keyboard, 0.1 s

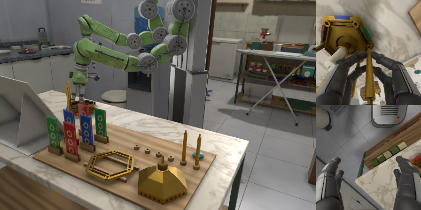R -432 314 1536, 0 100 0, 43 0 -90, 126, tips 18 -74 147, 18 74 147, -18 74 147, -18 -74 147. L -383 407 1122, -19 98 -4, 23 1 -97, 6, tips 19 12 146, 18 -9 146, -18 -5 145, -18 5 145. Base. Camera 1315, 1 35 94, 100 -3 0

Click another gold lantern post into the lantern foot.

L> f3 x6
